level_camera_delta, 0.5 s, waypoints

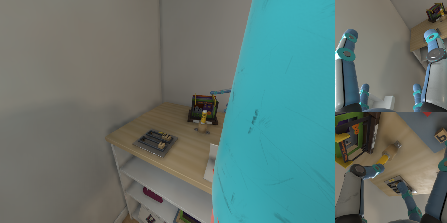R 267 199 473, -36 86 37, -55 12 -82, 36, tips 0 -24 123, 96 0 108, 0 25 123, -94 0 110. L -436 -34 -169, 17 7 98, 98 -11 -16, 126, tips 0 73 123, 73 0 123, 0 -73 123, -73 0 123. Base. Head -59 25. Camera 376, 0 42 91, 100 0 0

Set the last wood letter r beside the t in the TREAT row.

R678533432541525486501t500501500i499500501m500499500r497500497 L500500500500500500500 B500500500
